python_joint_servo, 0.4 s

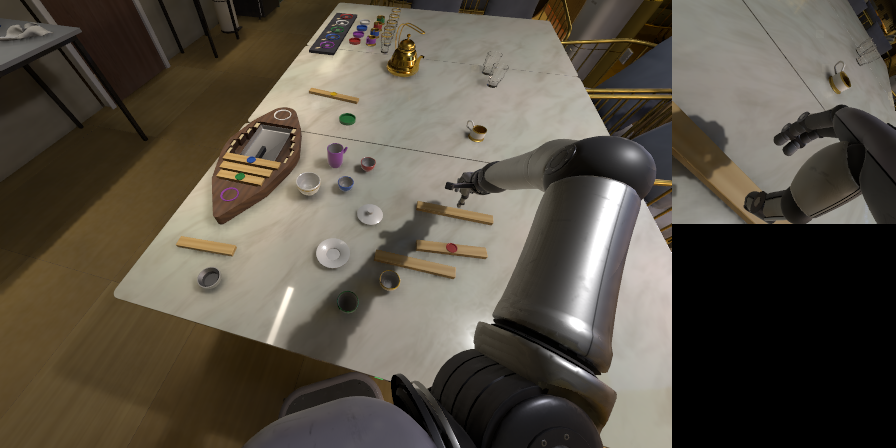R joints 120 45 -9 72 -26 -4 6, 524 -510 80, 0 0 -100, 87 -50 0, 47, tips 13 9 104, 20 69 105, 5 69 105, -8 34 55. Torso joints 762. Base. Head -15 55. Camera 120 -21 674, 55 -15 -82, -26 -97 0
arm.servo_j([2.102, 0.784, -0.153, 1.257, -0.446, -0.077, 0.109])
arm.gripper.move(0.047)
arm.move_thumb(0.013, 0.009, 0.104)
arm.move_index(0.020, 0.069, 0.105)
arm.move_middle(0.005, 0.069, 0.105)
arm.move_ring(-0.008, 0.034, 0.055)
torso.move(0.762)
base.move(0.000, 0.000, 0.000)
head.move(-0.262, 0.958)

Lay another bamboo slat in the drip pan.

arm.servo_j([1.963, 0.828, -0.061, 1.190, -0.451, -0.037, 0.087])
arm.gripper.move(0.048)
arm.move_index(0.020, 0.070, 0.105)
arm.move_middle(0.006, 0.070, 0.105)
